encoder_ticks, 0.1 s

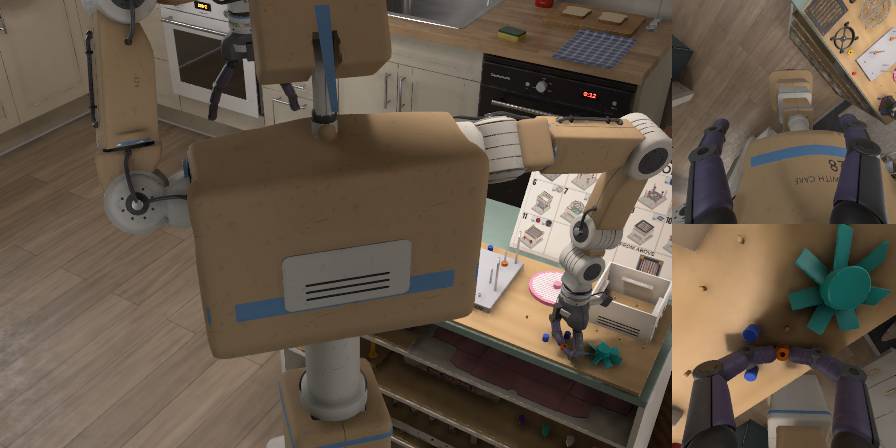R joints 52 83 -133 101 -9 -15 -82, 79 -522 6, 0 0 -100, -100 1 0, 11, tips 0 -16 128, 0 12 129. L joints 158 2 -109 93 -70 67 -88, 275 72 558, 0 0 -100, 0 -100 0, 126, tips 0 75 146, 0 -74 147. Torso joints 702. Base. Camera -966 200 1148, 81 -18 -56, -23 -97 -2
2642,2995,530,3199,1941,1877,1110,11,0,-16,128,0,12,129,3845,2071,810,3104,1254,2811,1042,126,0,75,146,0,-74,147,702,0,0,2048

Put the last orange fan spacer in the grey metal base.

2647,3001,532,3205,1935,1876,1107,0,0,-13,128,0,8,128,3845,2071,810,3104,1254,2811,1042,126,0,75,146,0,-74,147,702,0,0,2048
